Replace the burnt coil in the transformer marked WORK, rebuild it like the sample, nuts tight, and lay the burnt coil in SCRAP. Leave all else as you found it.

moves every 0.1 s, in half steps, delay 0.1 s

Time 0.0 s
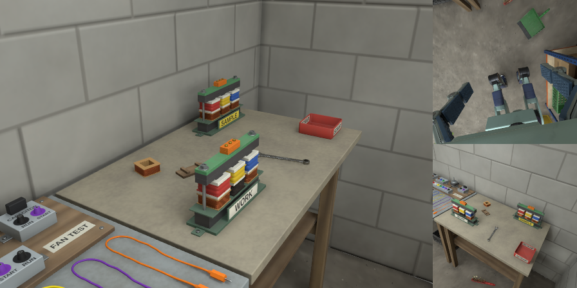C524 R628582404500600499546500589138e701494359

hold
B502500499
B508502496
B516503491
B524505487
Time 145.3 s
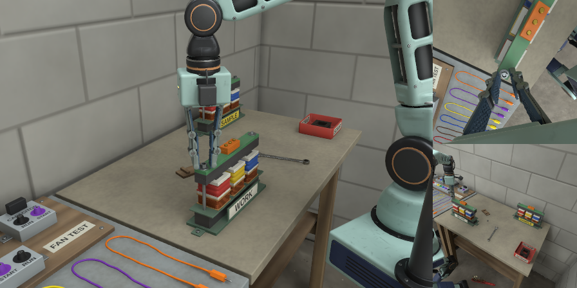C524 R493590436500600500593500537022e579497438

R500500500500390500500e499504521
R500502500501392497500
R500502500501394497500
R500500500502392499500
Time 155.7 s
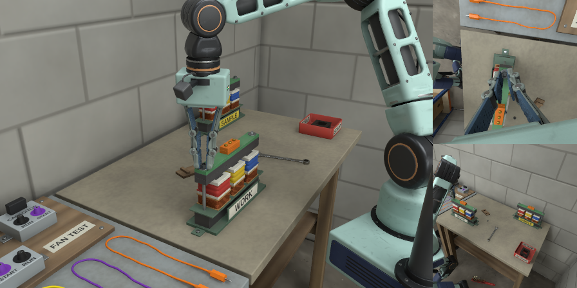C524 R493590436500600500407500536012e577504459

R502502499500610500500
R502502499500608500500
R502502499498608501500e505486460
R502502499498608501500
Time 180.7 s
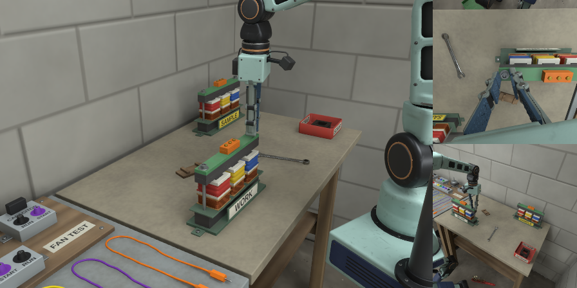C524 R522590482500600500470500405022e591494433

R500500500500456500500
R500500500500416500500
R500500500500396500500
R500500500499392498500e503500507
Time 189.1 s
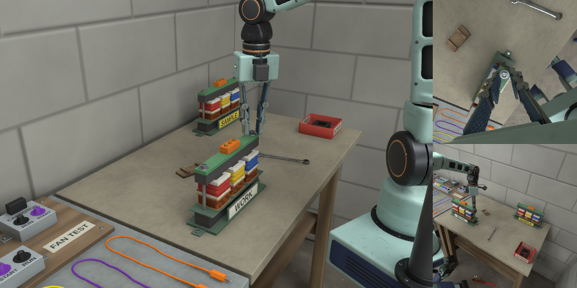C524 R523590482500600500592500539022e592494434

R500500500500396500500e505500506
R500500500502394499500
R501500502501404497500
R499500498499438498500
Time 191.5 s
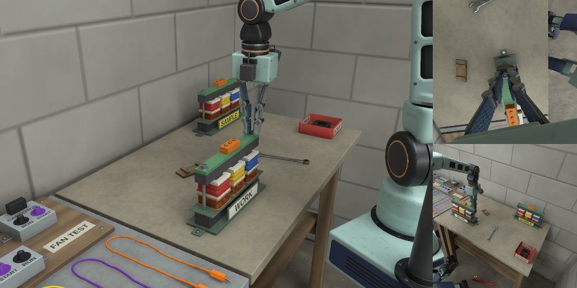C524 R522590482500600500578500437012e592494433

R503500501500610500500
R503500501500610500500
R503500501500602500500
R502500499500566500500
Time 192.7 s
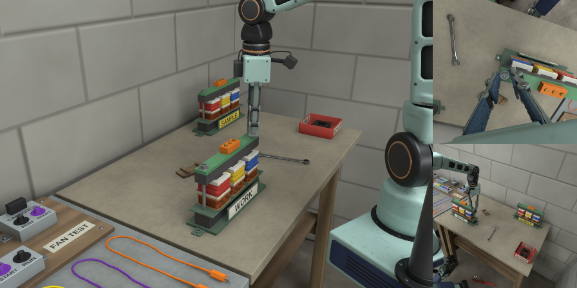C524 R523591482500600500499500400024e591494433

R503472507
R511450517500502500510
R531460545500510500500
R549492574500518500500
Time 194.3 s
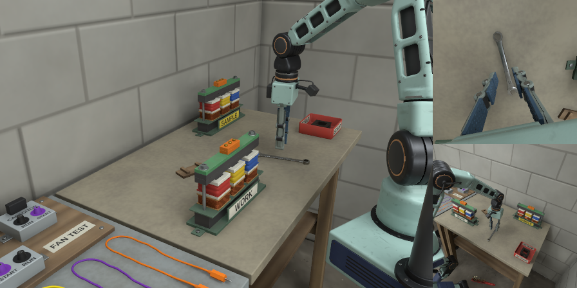C524 R549619522500600500464500407034e595502462

hold
hold
R501520497500502500494
R501542497500504500500e502512521
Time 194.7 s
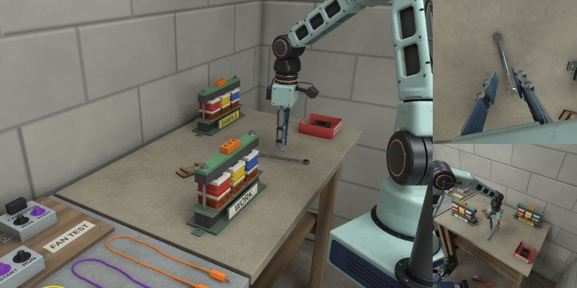C524 R549619522500600500464500407034e595502462

R501546497500504500500
R502532499500504500500
R502522499
R502516499
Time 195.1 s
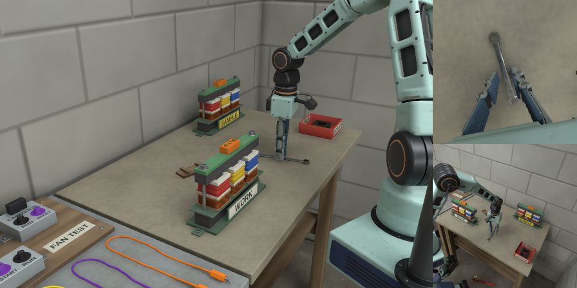C524 R549628521500600500461500408028e594505467

R500508500
R500510500500500500472
hold
hold
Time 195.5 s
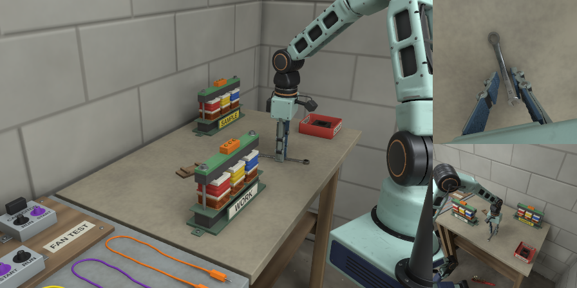C524 R549628521500600500461500408026e594505467

hold
hold
hold
hold
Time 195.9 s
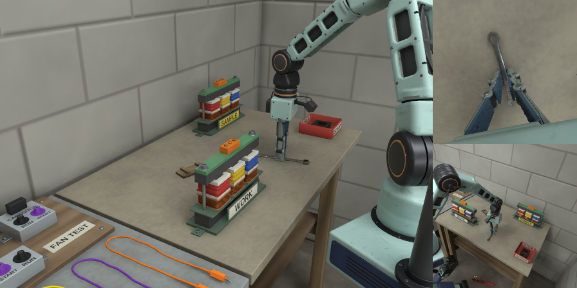C524 R549628521500600500461499408013e594505467

hold
R504476503
R503442501
R493412490
R483400484500494500500
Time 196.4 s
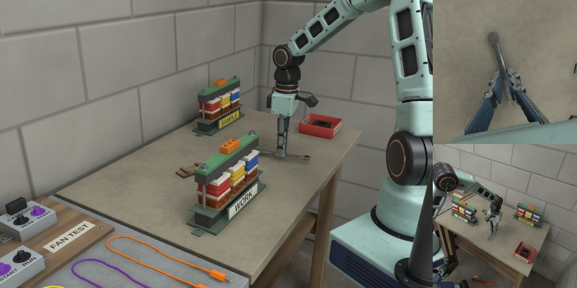C524 R549620521500600500461500408013e595501460

R473412475499464498500
R465428468499432498500e506488471
R458442458499414498500
R453446454499408498500
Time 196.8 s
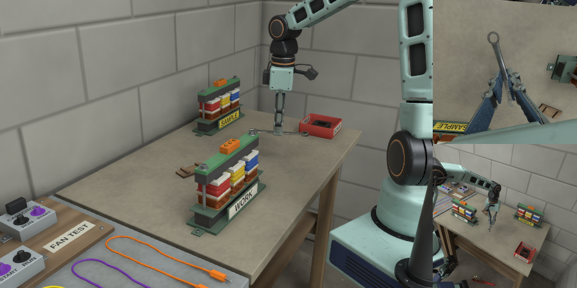C524 R543602516500600501494501400013e595498451

R446450448499406498500
R443452447497406499500
R444456445497406499500
R445460442498404501500e499496489
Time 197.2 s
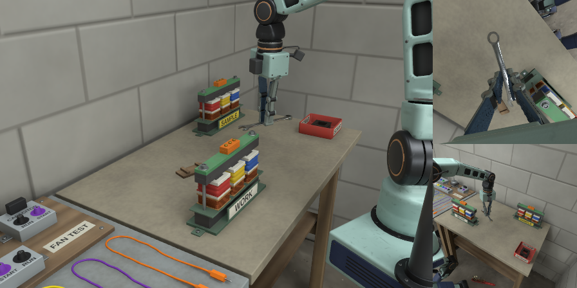C524 R531591504500600500560500420013e594496447

R451466439500406500500e500496491
R453470436499406498500
R455478431499408498500
R458484427498408501500
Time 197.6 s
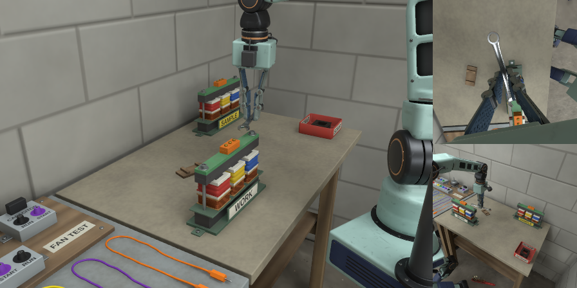C524 R522585493500600501595500470013e593496445

R464490422498408501500
R466494421499408498500e499498489
R467498418499406498500
R469500417499406498500e498502505
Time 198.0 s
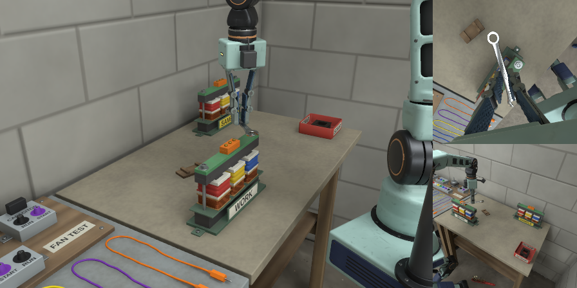C524 R513582476500600501592500538013e592495441

R468500416497408499500
R468500416497408499500
R468500416498406501500
R468500416500406500500e482514542
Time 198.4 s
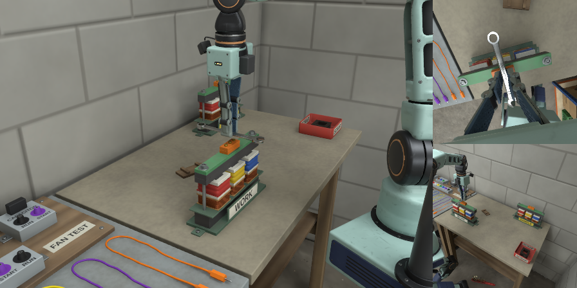C524 R505582456500600500538500593013e591496444

R468500416500408500500e470518552
R468500416497408499500
R467498414497406499500
R468498416498406501500
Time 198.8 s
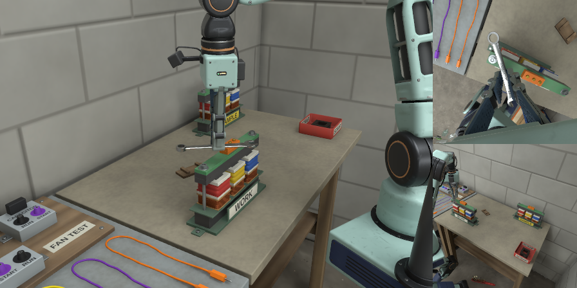C524 R498582437500600500468500595013e582501455

R468498416498408501500
R468502416500408500500e426536527
R470510424500414500500e425538521
R475520434498426501500e435536512
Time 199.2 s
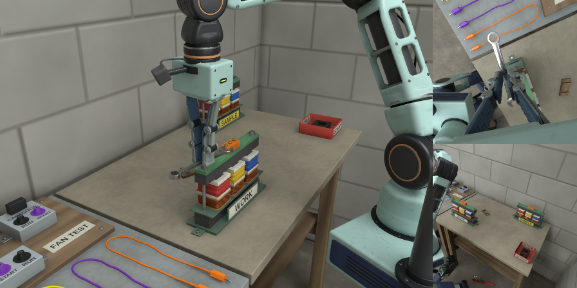C524 R492582421500600500419500559013e571506459

R485534460498456501500e457524508
R492542484e479514508
R499528498
hold
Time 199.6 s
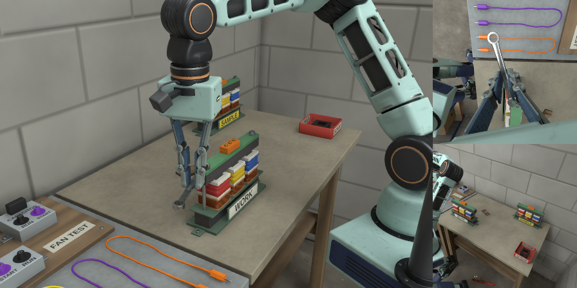C524 R488590411500600500404500527013e560512462

R501498502500500500500
hold
R501500502
R502500504
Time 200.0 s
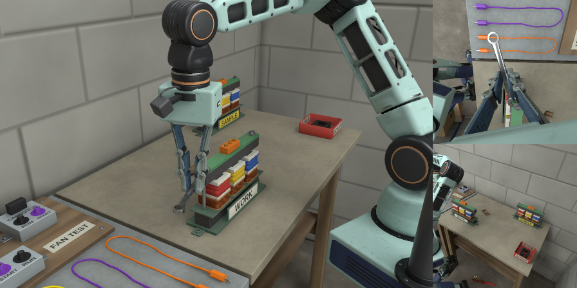C524 R488590412500600500404500527013e561512462

R502500508500498500500
R503500510
R502502513
R501500511
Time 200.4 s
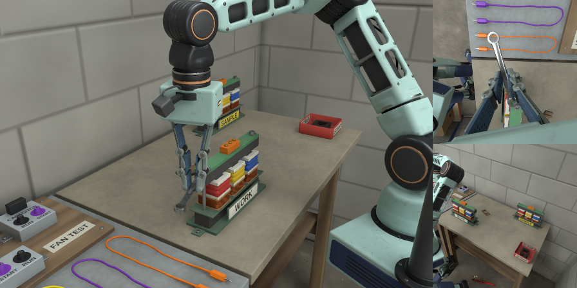C524 R489590413500600500403500526013e561512462

R501500511
R501500511
R501500511
R501500511
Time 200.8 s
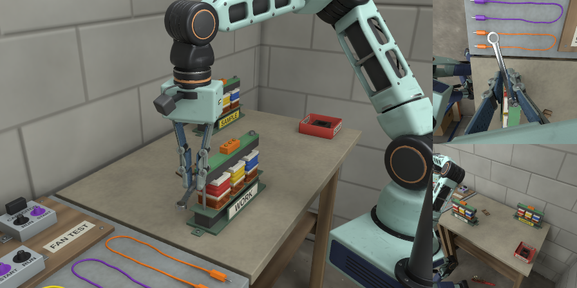C524 R489590416500600500403500525013e563512464

R501500511
hold
R499500503
hold
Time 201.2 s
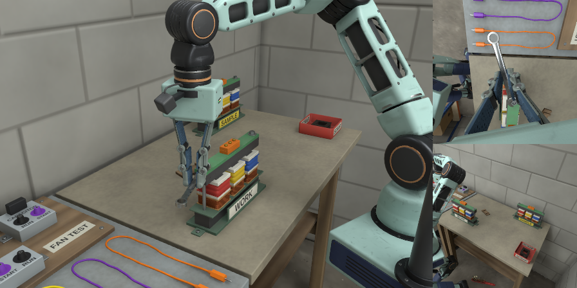C524 R489590417500600499403500525013e563512464

hold
R491500504500514500500
R479500508500528500500
R473500513500538500500
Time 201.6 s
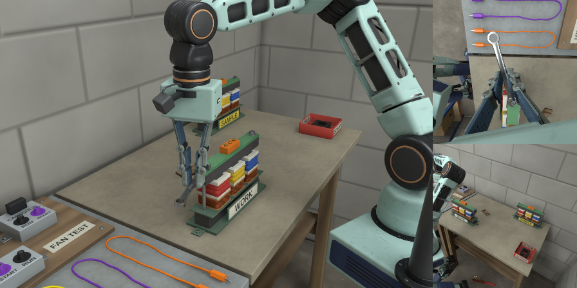C524 R487590417500600499405501532013e562512463

R468500517501546502500
R467500523502552504500e489500487
R467500527502556504500
R466498536501560502500
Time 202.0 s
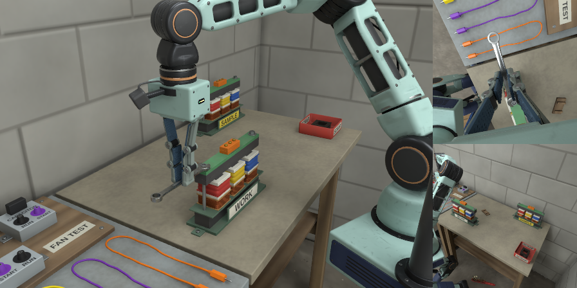C524 R482590420501600499419501559013e560512461

R467498543501564502500
R473498549504566503500
R478498555504570503500
R484498563504572503500e509492496
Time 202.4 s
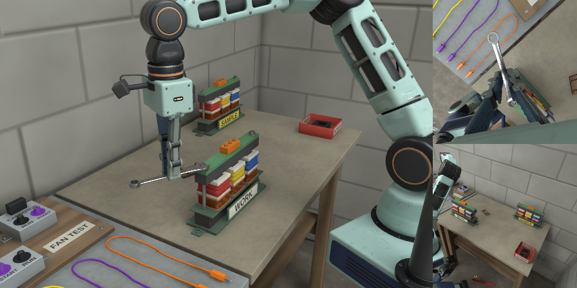C524 R476591428501600498460502592013e558511458

R492498566505574502500e514490497
R502498568505572502500
R511498568506572499500
R523498566506572499500
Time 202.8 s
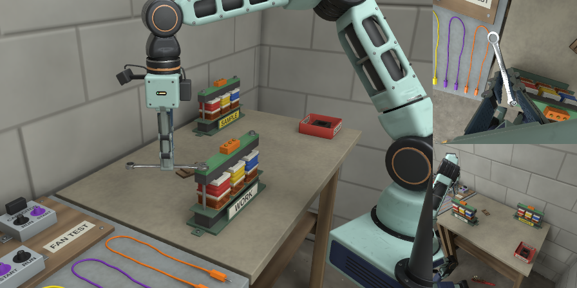C524 R474590436499600497507503600013e561509458

R532498567505572497500
R540500560505570496500
R549500556506568495500
R555500549505564493500e535480481
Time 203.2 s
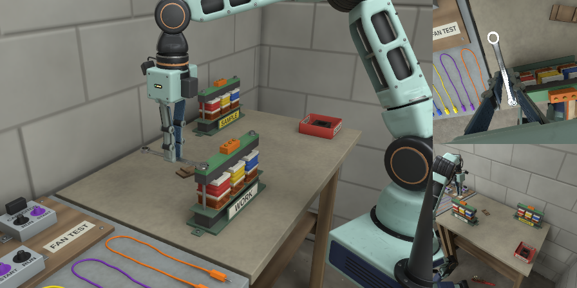C524 R477590445497600497555504583013e567505454

R560500542505560491500
R563500534505556491500
R564500527504550489500
R563500520503544488500
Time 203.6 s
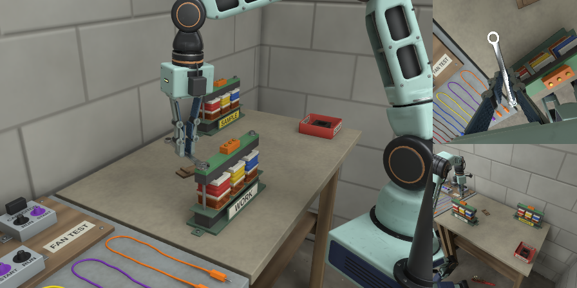C524 R484590452494600499588505547013e576500447

R560500513500536487500
R551500509500520487500
R543500506
hold
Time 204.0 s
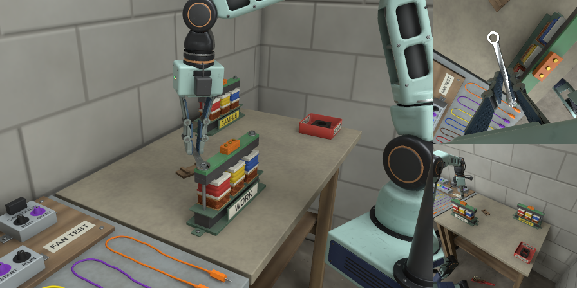C524 R488590453494600501596506527013e578498444

hold
R516500501
R496500500500494487500
R488500503
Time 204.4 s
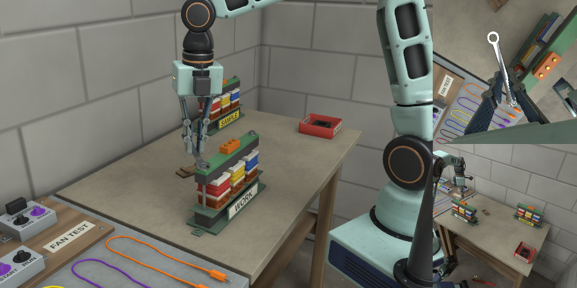C524 R488590453496600501596504527013e576499445

R486500509499492498500
R485498514
R485496519501498502500
R485486519
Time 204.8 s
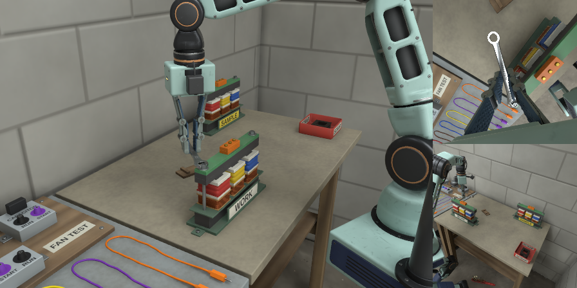C524 R485590455500600500595500531013e571502450

R491474513500498500500
R500460513500492500500
R510456522500482500500
R527470547500454500500e526498516
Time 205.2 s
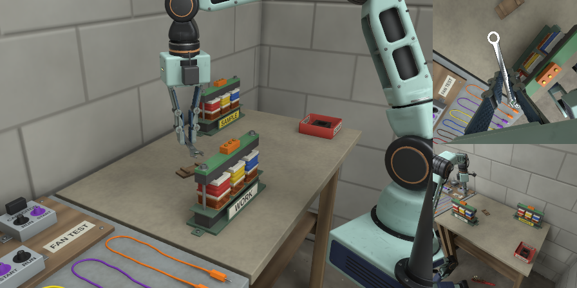C524 R483584459500600501593500536013e571502451

R539490572499428498500e535500530
R548500586501416497500e536502534
R547504584501414497500
R544514577501420497500
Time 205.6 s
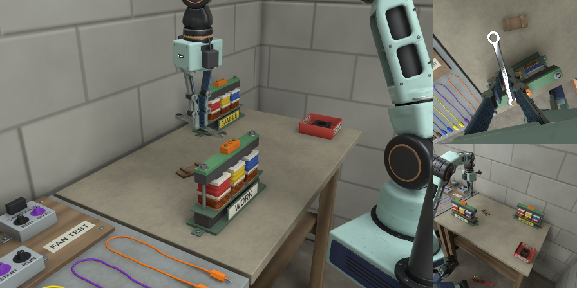C524 R492581475499600500563500578013e579502457

R537526567501432497500
R521536539502462499500
R507540514502486499500
R501526502
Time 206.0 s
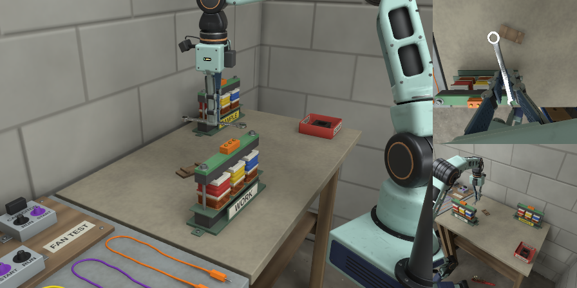C524 R499588486500600500528500596013e582504462

R500508500500500500500
hold
hold
hold
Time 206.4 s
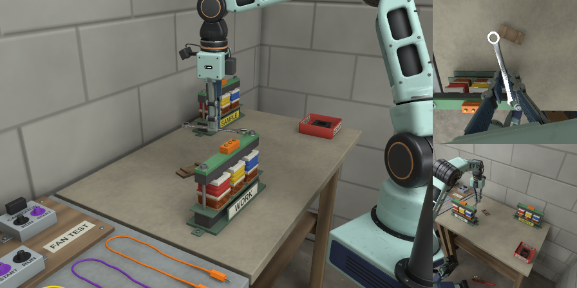C524 R499590486500600500527500596013e582504463

R504500498500496500500
R507502497500494500500
R510502497500496500500
R511500499500496500500
R512500501
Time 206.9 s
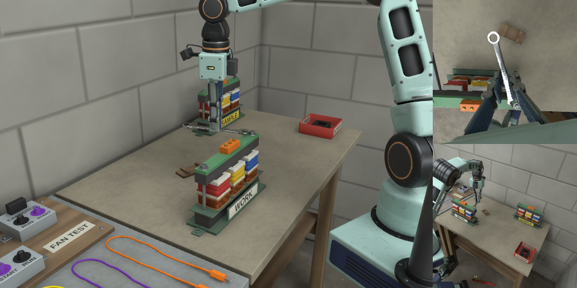C524 R500590486500600500524500597013e583504462

R511500499
R512500501
R512500501
R511500499
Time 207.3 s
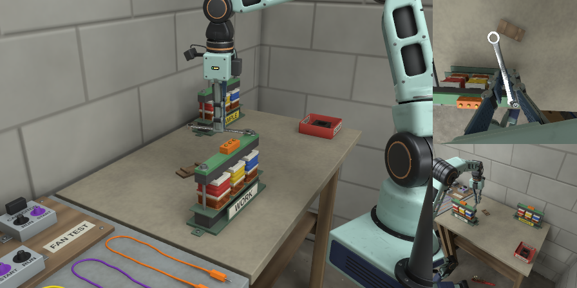C524 R502590486500600500523500597013e585503460

R509500500
hold
hold
R500500500
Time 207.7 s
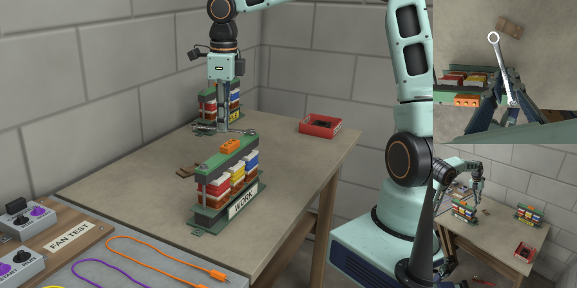C524 R504590486500600500523500597013e586502459

hold
R501500502500502500500
R503500512500516500500
R509500522500532500500
R513498531500544500500
R520498537502554499500e505498497
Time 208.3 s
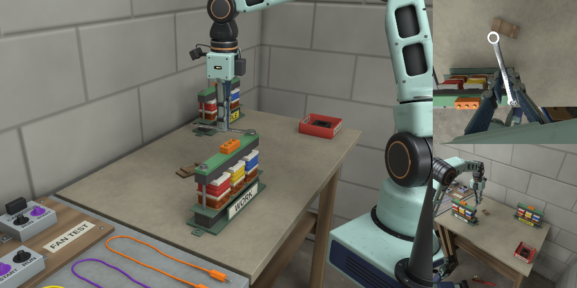C524 R505590488500600499538501592013e586502459

R528498540503562501500e508496494
R534500539502566499500
R542500537502570499500
R551500533503572496500
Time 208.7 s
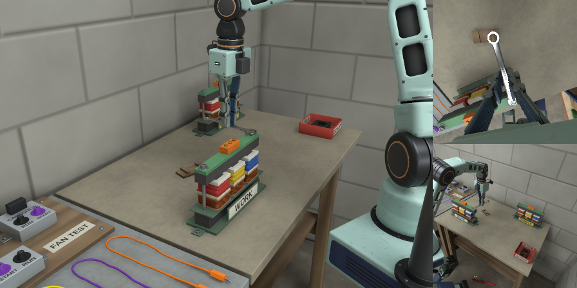C524 R510590496499600499576501566013e588501457

R560500527503576496500
R565500520500578496500
R569500509500576496500
R571500499499574494500
